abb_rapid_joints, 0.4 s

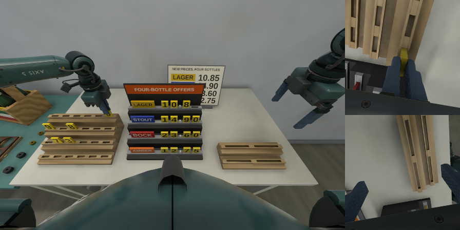R joints 116 77 -105 113 -82 97 -55, 387 -372 245, 1 -1 -100, -100 0 -1, 110. L joints 102 53 -111 96 -84 78 -49, 483 288 146, 0 1 -100, 100 0 0, 9. Torso joints 424. Base. Head 0 48. Camera 108 0 531, 67 0 -74, 0 -100 0
T_ROB_R: MoveAbsJ [116.0,77.0,-105.4,112.8,-81.5,97.0,-54.7], vmax, fine, tool0;
T_ROB_R: g_MoveTo 110.0;
T_ROB_L: MoveAbsJ [102.3,52.9,-111.4,96.1,-84.0,77.9,-49.0], vmax, fine, tool0;
T_ROB_L: g_MoveTo 8.7;
Set_torso [424.2];
Set_base [0.0,0.0,0.0];
Set_head [0.0,47.9];

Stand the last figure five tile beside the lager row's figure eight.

T_ROB_L: MoveAbsJ [102.9,53.1,-111.0,96.2,-83.5,78.6,-49.1], vmax, fine, tool0;
T_ROB_L: g_MoveTo 0.0;
